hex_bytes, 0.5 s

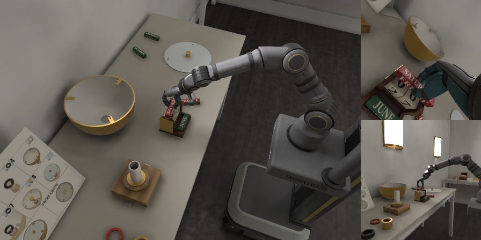R 5 854 737, 1 100 3, -96 0 28, 17, tips 13 23 104, 17 53 105, 3 53 105. Base. Camera 1759, 4 79 61, 100 -5 0

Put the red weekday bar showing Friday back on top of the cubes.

81680585F7FA81D7F6F80800800800800800800800800800800800800
